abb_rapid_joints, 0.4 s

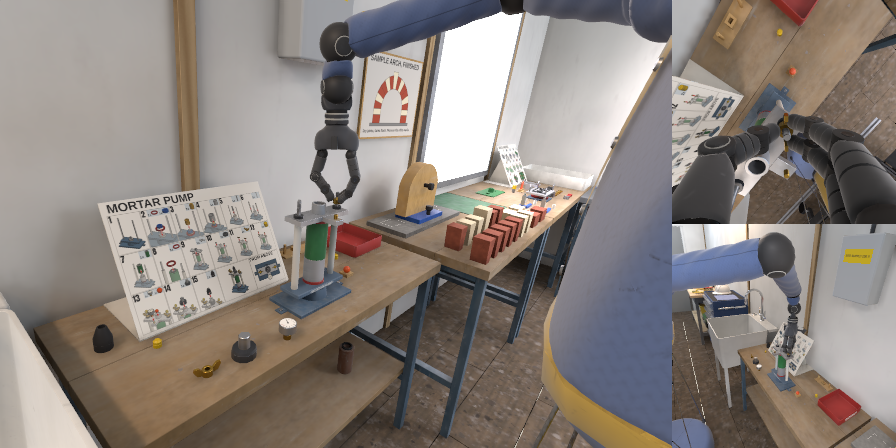R joints 111 43 -126 102 -71 12 -68, 753 -346 279, -7 -5 -100, -83 -55 9, 8, tips 0 -16 176, 15 13 178, -15 15 178. Torso joints 805. Base. Camera 149 402 528, 59 -74 -33, -76 -65 9
MoveAbsJ [110.8,42.9,-126.2,101.6,-70.7,11.7,-68.1], vmax, fine, tool0;
g_MoveTo 7.6;
Set_thumb [0.0,-16.4,175.7];
Set_index [15.2,12.7,177.7];
Set_middle [-15.2,14.6,177.6];
Set_torso [805.1];
Set_base [0.0,0.0,0.0];

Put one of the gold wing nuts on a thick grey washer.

MoveAbsJ [108.1,45.0,-121.8,100.0,-72.9,12.7,-37.6], vmax, fine, tool0;
g_MoveTo 0.0;
Set_thumb [0.0,-3.3,169.9];
Set_index [15.2,5.2,174.7];
Set_middle [-15.2,5.0,173.7];
